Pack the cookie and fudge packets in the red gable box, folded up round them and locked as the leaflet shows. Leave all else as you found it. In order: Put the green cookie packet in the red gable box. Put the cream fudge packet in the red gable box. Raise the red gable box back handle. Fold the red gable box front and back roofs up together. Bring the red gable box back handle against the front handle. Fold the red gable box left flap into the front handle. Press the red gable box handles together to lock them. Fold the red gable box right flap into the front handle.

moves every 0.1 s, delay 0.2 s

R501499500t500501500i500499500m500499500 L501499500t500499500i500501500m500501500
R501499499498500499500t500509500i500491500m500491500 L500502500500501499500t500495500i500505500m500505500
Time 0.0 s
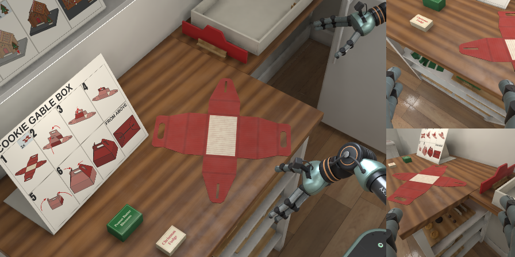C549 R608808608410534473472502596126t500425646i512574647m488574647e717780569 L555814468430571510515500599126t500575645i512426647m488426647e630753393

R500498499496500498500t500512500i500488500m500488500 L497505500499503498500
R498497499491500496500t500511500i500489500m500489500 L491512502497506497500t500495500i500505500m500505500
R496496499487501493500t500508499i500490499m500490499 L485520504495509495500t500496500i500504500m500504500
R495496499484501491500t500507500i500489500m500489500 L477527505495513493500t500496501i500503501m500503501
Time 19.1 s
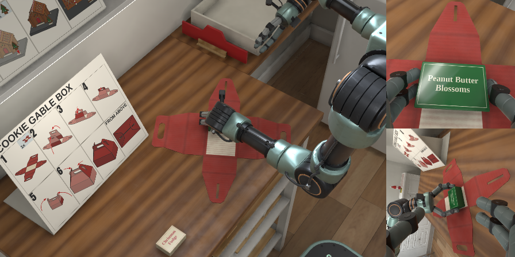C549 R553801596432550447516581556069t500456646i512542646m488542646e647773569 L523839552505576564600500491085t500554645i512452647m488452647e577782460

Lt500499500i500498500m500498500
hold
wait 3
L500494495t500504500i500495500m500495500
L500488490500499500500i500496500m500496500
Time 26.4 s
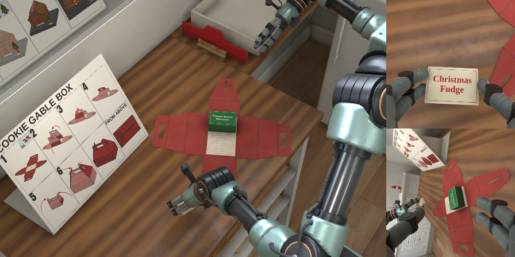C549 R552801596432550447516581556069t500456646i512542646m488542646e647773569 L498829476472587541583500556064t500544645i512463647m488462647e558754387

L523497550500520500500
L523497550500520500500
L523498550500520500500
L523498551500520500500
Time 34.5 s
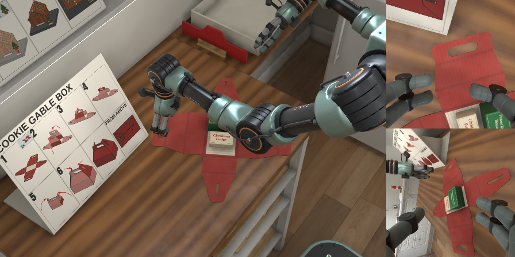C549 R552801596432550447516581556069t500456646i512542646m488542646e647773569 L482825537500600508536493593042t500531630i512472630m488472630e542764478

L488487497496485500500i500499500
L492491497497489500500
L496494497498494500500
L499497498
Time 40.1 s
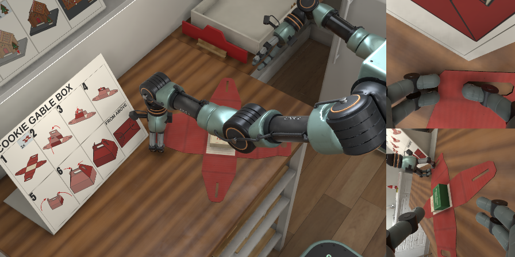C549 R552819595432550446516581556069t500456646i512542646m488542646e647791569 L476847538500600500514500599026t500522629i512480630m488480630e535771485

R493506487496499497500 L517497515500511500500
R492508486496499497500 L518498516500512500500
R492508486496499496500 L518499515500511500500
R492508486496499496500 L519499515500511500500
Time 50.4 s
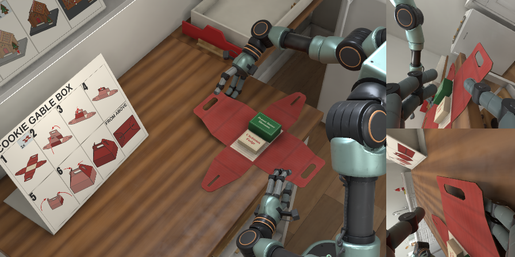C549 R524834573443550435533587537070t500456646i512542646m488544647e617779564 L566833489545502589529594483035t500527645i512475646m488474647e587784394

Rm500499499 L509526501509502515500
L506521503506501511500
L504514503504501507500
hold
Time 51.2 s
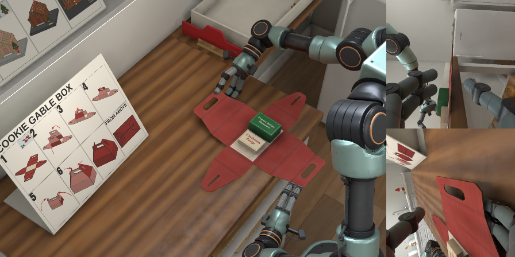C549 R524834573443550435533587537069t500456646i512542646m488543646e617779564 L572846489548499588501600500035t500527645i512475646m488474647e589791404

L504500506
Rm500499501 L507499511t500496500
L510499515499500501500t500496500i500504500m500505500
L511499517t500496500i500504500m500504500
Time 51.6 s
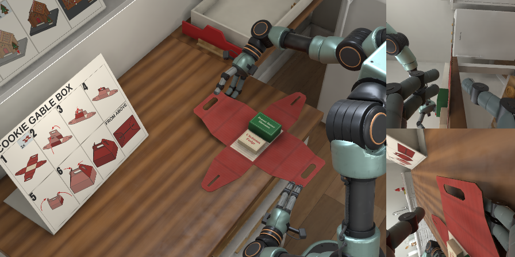C549 R524834572443550435533587537069t500456646i512542646m488543646e617779564 L573847490548499588501600500029t500523645i512477646m488478647e590791405

Rm500499500 L510499516t500496500i500504500m500504500
L507500512t500498500i500501500m500502500
L505500507t500492497i500506498m500507498
L503500503t500499500i500501500m500502500
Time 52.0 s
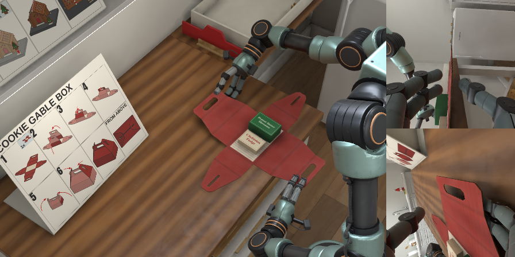C549 R524834573443550435533587537069t500456646i512542646m488543647e617779564 L577847497548501588500600499020t500519645i512481646m488482646e594792408

L502499501t500494498i500505499m500505498
Lt500501501i500499501m500499500
Lt500499502i500502501m500502501
Lt500499502i500502501m500502501
Lt500497501i500504501
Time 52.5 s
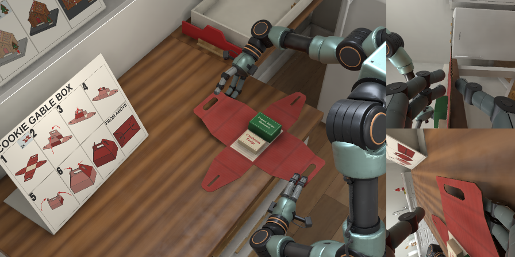C549 R524834573443550435533587537069t500456646i512542646m488543647e617779564 L577847499548501588500600499012t500515644i512485646m488486645e595793410

Lt500495500i500505500m500504500
Lt500495500i500505500m500504500
Lt500495500i500505500m500504500
Rm500500499 Lt500495500i500505500m500504500
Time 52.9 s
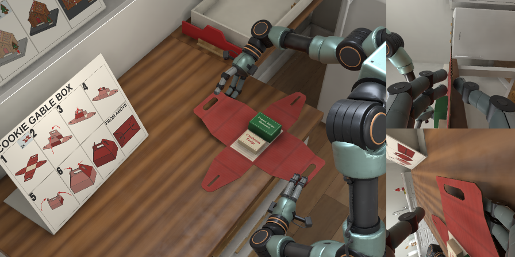C549 R524834573443550435533587537069t500456646i512542646m488543647e617779564 L577847498548501588500600499006t500512645i512488647m488489646e595793410

Lt500496500i500505500m500504500
Lt500496498i500503499m500502499
Lt500489494i500508496m500508496
Lt500482489i500514492m500513493
Rm500500501 Lt500480488i500516491m500515492
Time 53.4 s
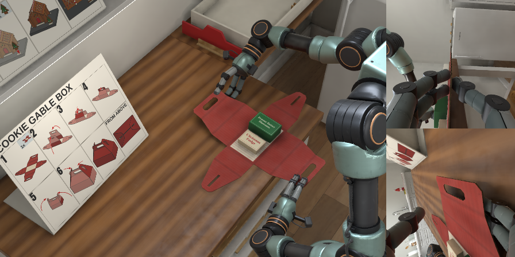C549 R524834573443550435533587537070t500456646i512542646m488543646e617779564 L577847498548501588500600499000t500508646i512492647m488492647e595793410

Li500516492m500515493
Rm500499501
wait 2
R502499498501498502500m500498500 L501495500498500497500
R503498497502497504500 L501490500497500493500
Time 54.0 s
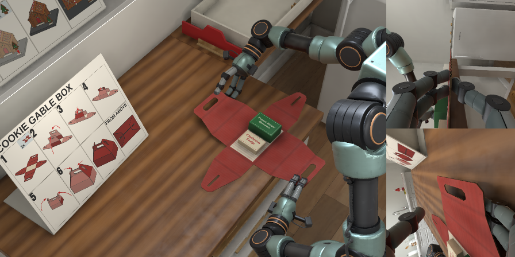C549 R524834573443550435533587537070t500456646i512542646m488544647e617779564 L577847498548501588500600499000t500506645i512493646m488493646e595793410

R503498497503496506500 L500486500496500490500
R503498498503497506500 L500485500495500489500
R503495498502497505500 L499483501494500488500
R503492497502497505500 L498482502494499487500
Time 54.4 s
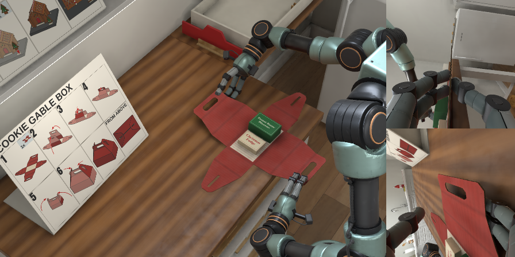C549 R524833572443549434527587541070t500456646i512542646m488543647e618779564 L577843499548500588509600496000t500506645i512493646m488493646e596792408

R504490497502497506500 L498481503494499486500
R505489496502497506500 L497480504493498485500
R505488497502497506500m500498499 L496480505492498485500
R505486496502497506500 L494479506492498484500
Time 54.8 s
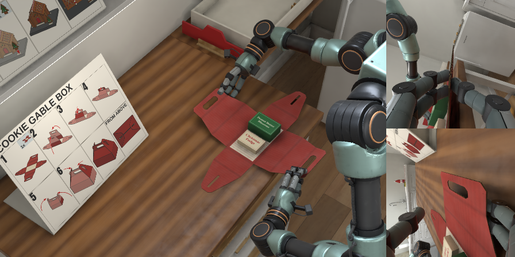C549 R525831571442547433519587545070t500456646i512542646m488544647e619781562 L576836499547499588527595487000t500506645i512493646m488493646e596790405

R506486496502497506500 L493480507492497484500
R506486496501497506500m500497500 L492480508492497483500
R507485496501497506500 L491480509492497483500
R508485495502497506500 L489481510492496483500
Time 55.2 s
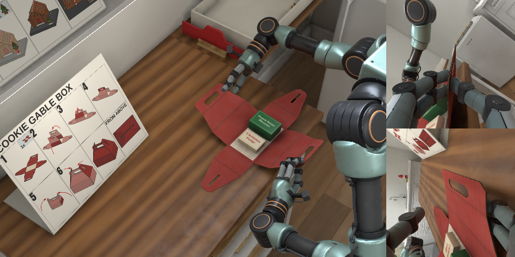C549 R527826570441544432509587548070t500456646i512542646m488544646e622785560 L573828502544500590548584477000t500506644i512493646m488493646e596788401

R509484494502497506500 L488482511491496484500
R510485494501498506500 L488483512491496484500
R511485493501498506500 L487484512491495484500
R512486493502497506500 L486486513491495485500
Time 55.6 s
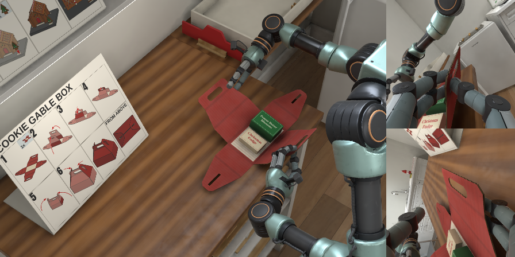C549 R530820568440541431500586551069t500456646i512542646m488543646e626788557 L569821506540501592568566470000t500506644i512493646m488493646e595787400

R512486492502497506500 L486488513491495486500t500482491
R513487491501498506500m500498501 L485489514492495486500
R514487490501498506500 L485491514492495486500
R514488490502497506500 L486492514492495487500
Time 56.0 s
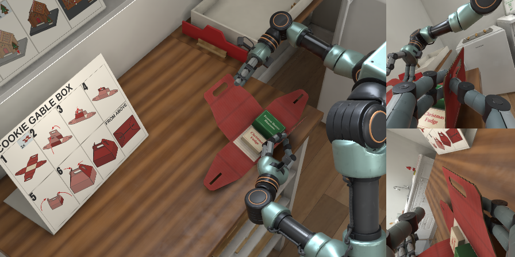C549 R534814565439537430490584553069t500456646i512542646m488542646e630791554 L562815512535505594583545467000t500506644i512492647m488493646e592788400

R515489490502497507500 L486494513492495488500
R515491489502498507500m500499500 L486495513492495490500t500483491i500518491m500516492
R516492488503497507500 L486497513492496491500
R516493487504497508500 L487498512493498491500
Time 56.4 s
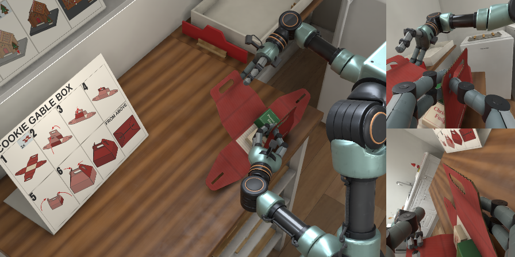C549 R539809561438534429481581555069t500456646i512542646m488543647e635795550 L556812518530511595592524468000t500506644i512492647m488493646e589790403

R516494488505496509500m500498499 L488499511494500492500
R516496488505496509500 L489499510494500493500
R516497489505496508500 L490500509494499494500
R516498489505497508500 L492501507495499495500
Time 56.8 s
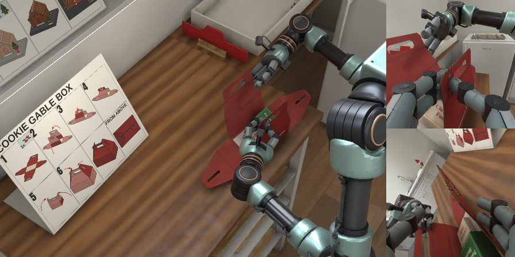C549 R545807556437531429470575559070t500456646i512542646m488544647e641798545 L550812523529517594595509469000t500506644i512492647m488493646e585793408

R515498490505497508500m500497500 L496500504
R513499490506497508500
R512500491507497508500
R511501491507496508500
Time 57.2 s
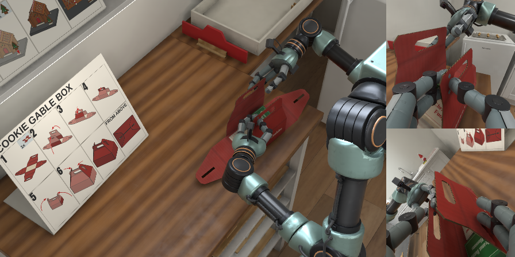C549 R551806552437529428459566563070t500456646i512542646m488544646e646800540 L546812526530521593595500469000t500506644i512492647m488493646e581795412

R509502494508496510500
R507503497509495511500m500497500 Li500519490
R506504498510495512500
R506505498510495513500
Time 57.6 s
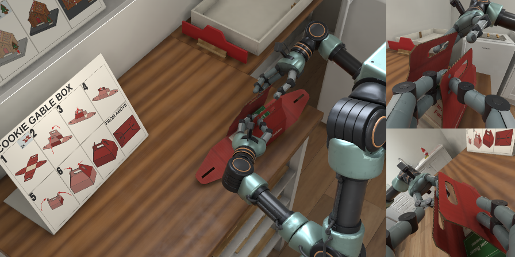C549 R555807548437529428448553567070t500456646i512542646m488543646e650801537 L546812526530521593595500469000t500506644i512492647m488492646e581795412

R505505498511495513500
R505504499511495512500t500504500i500496500m500499500
R504505499511495512500i500497500m500496500
R503506500511495512500t500514498i500489499m500489499
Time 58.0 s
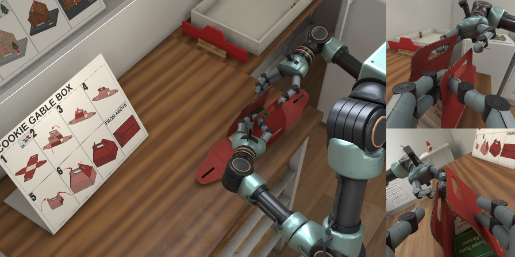C549 R557809548437529428435532569069t500456646i512542646m488543647e652801536 L546812526530521593595500469000t500506644i512492647m488492646e581795412

R502506501511495512500t500523495i500482497m500480497 Lt500484492m500517491
R502505502510495511500t500522494i500483497m500481497
R501503501506497507500t500492501i500505501m500503501
R501501501502499503500t500483503m500509502
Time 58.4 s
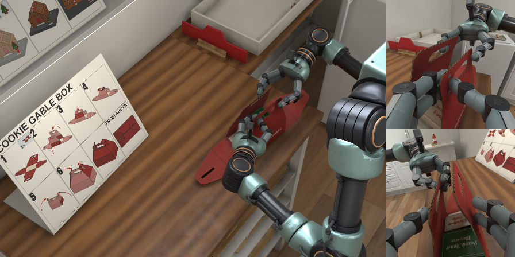C549 R558811548437529428427508567049t500468644i512533646m488535646e653801536 L546812526530521593595500469000t500506644i512492647m488492646e581795412

Rt500480503m500511501
Rt500492501m500507500
Rt500499500m500503500
Rt500503500
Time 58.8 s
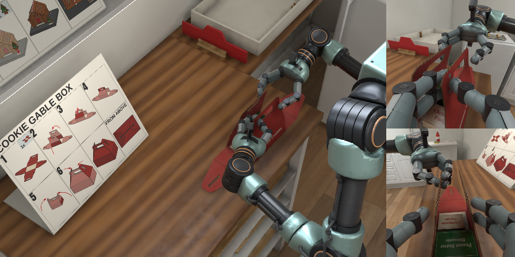C549 R558812548437529428425500566060t500461645i512536647m488539647e653801537 L546813526530521593595500469000t500506644i512492647m488493646e581795412

R501499499m500499500 Lt500484492i500520489
Rt500505500i500495500m500496500 L500499500500500500500t500491496i500511495m500509496
Rt500505500 Lt500499500i500501500m500501500
R501499500t500501500i500499500m500499500 L501499500t500501500i500499500m500499500
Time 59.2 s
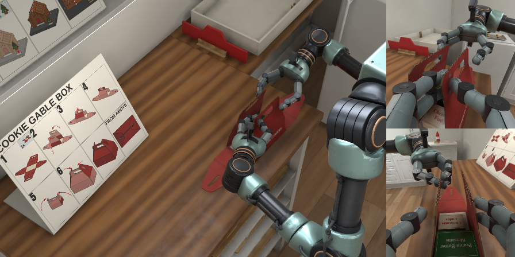C549 R558812548437529428425500566063t500460646i512538647m488542647e653801537 L546812526530521593595500469000t500506644i512492647m488493646e581795412

Rt500506499i500497499m500496499 Lt500503500i500498500m500498500
Rt500514497i500490498m500489499 Lt500504499i500497499m500497499
Rt500522494i500483496m500482497 Lt500508500i500494499m500493499
Rt500516496i500488498m500487498 Lt500513500i500491499m500491500
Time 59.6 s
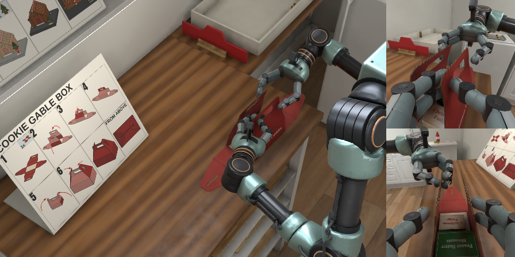C549 R558812548437529428425500566057t500464645i512535647m488540647e653801537 L546812526530521593595500469000t500508645i512489648m488491647e581795412

Rt500490503i500506502m500500501 Lt500510501i500491499
Rt500483504i500511503m500504502 Lt500506501
Rt500482503i500511502m500505501 Li500496499
Rt500488501i500505501m500503501 Li500501500m500499500
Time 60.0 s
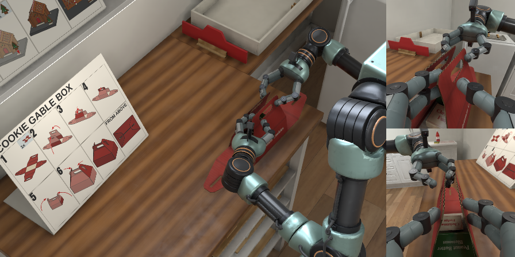C549 R558812548437529428425500566032t500477643i512524645m488529645e653801537 L546812526530521593595500469019t500519645i512481647m488483646e581795412

Ri500501500m500502500
Rt500497500i500499500
R500499500t500510498i500493498m500493498
Rt500522496i500485497m500484497 Lt500499500
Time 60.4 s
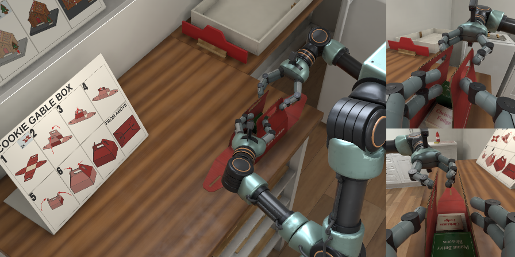C549 R558812549437529428425500566059t500459646i512534647m488535647e653801537 L546812526530521593595500469023t500521646i512479646m488482646e581795412

R500499500t500532491i500479494m500477494
R500499501t500521494i500486496m500484496
Rt500511498i500490499m500487498
Rt500503501i500496501m500493500 Li500502500
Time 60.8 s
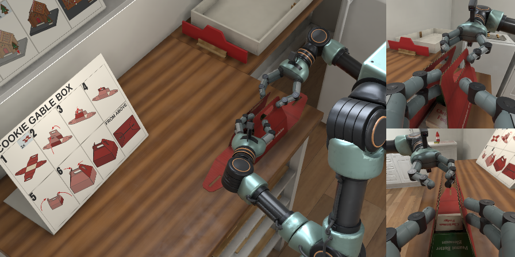C549 R558812549437529428425500566030t500476643i512522644m488525645e653801537 L546812526530521593595500469022t500520646i512480646m488481646e581795412

Rt500500502i500499502m500495501
Rt500499501i500501501m500498500 L499499497500501500500i500503499
R500499499t500499500i500503501m500499500 L494498492500503500500
Rt500505498i500498499m500493498 L488499485500506500500i500503499
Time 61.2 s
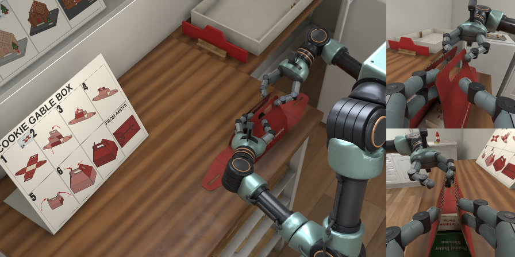C549 R558812549437529428425500566026t500477644i512518645m488522646e653801537 L546812526530521593595500469022t500520646i512479647m488481646e581795412

R501500499t500516494i500490496m500486495 L480500477500508500500
R501500499t500524490i500483493m500479492 L473505473500510500500
R501500499 L467513471498511501500i500499500
R501501499t500516494i500487496m500482494 L464520471496511503500i500499500
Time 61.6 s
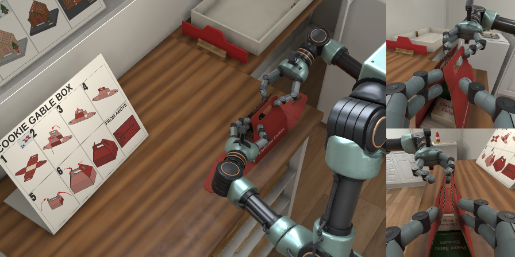C549 R558812549437529428425500566022t500479643i512516644m488519645e653801537 L541812520537522590593500462021t500520646i512482646m488481646e571792407

R502501499500499500500m500482494 L462525471494511504500
Rt500515494i500488496 L463527470492510505500t500498500i500501500m500501500
R502502498t500517493i500487495m500483493 L464528469490509507500t500493498i500506499m500505499
Ri500487495m500483493 L466527467488508508500t500498500i500501500m500501500
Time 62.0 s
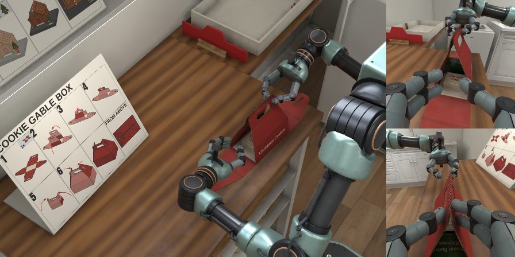C549 R558813549437529428424500565006t500487641i512508642m488512644e653801537 L526821508550527582585500448021t500520646i512481646m488481646e555788408

R502503498i500486494 L468526465487506510500t500492497i500506498m500506498
R502503498t500517492i500485493m500483493 L471523467487505510500t500502501i500500501m500500501
R502504498500499500500 L476519472488504509500t500502501
R502504498t500517492i500484493 L485512481492502506500i500498501
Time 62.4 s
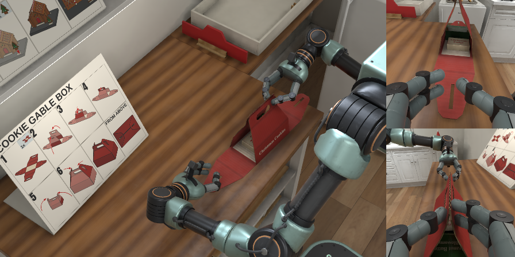C549 R558813548438529427424500565004t500488642i512507643m488510644e653801537 L511833494555545571579500439014t500515645i512484646m488484646e545785413

R502504499 L493506491496501503500
R502504499
Rt500517492i500484492m500487494
R501504499
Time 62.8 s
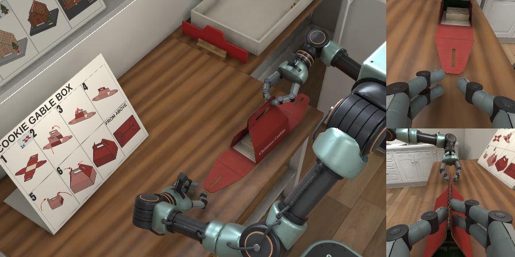C549 R558814548438529427424499565000t500489642i512506642m488507643e653801537 L504839485553557563576500436016t500517646i512484647m488484647e541783414

R501504499
R501504500t500517492i500483491m500488495
L501499500
hold
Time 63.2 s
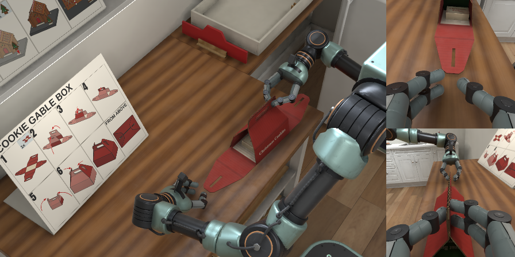C549 R558814548438529427424499564000t500490642i512505642m488505643e653801537 L504839485553557562576500435016t500517646i512484647m488484647e541783414

hold
hold
Rt500518492i500482490
L500499501
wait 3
R501499499500500500500
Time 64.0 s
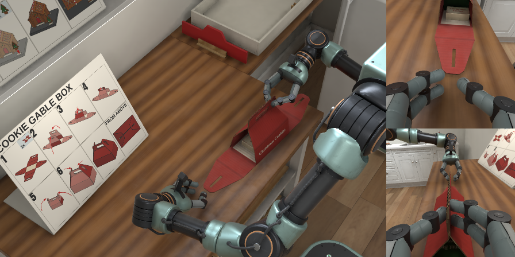C549 R558814548438528427424499564000t500490643i512505642m488505644e653801537 L504839486553557562576500435016t500517646i512484647m488484647e541783415

R501495499499500501500i500481489m500489495
R501486499497500502500
R501477500496500504500t500513495i500483491m500491497 L501499500500500501500
R502474500496500504500t500511496i500485492m500493497
R502475500495500504500
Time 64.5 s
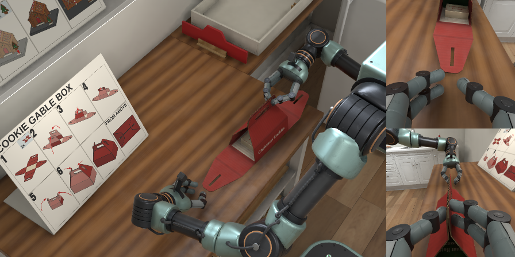C549 R558811548438526426424500565000t500489643i512505642m488506644e653801537 L503839486553557562576500435016t500517646i512484647m488484647e541783415

R502480500496500504500t500515493i500484490m500490495
R501487500497500503500t500518491i500482489m500488494
R501493500t500521489i500480488m500486494
hold
